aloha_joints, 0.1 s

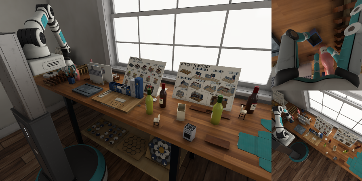R joints -44 58 89 13 31 11, 461 430 120, -5 11 -99, 93 37 0, 70, tips 0 -43 147, 113 -37 129, 25 35 147, -25 35 147, -113 -37 129. Torso joints 867. Base. Camera -323 -1030 614, 71 54 -45, 58 -81 -6
[-0.769, 1.010, 1.553, 0.224, 0.542, 0.197, 0.44, 0.000, -0.043, 0.147, 0.113, -0.037, 0.129, 0.025, 0.035, 0.147, -0.025, 0.035, 0.147, -0.113, -0.037, 0.129, 0.867, 0.000, 0.000, 0.000]

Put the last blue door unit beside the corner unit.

[-0.769, 1.022, 1.547, 0.225, 0.537, 0.204, 0.44, 0.000, -0.043, 0.147, 0.113, -0.037, 0.129, 0.025, 0.035, 0.147, -0.025, 0.035, 0.147, -0.112, -0.037, 0.129, 0.867, 0.000, 0.000, 0.000]
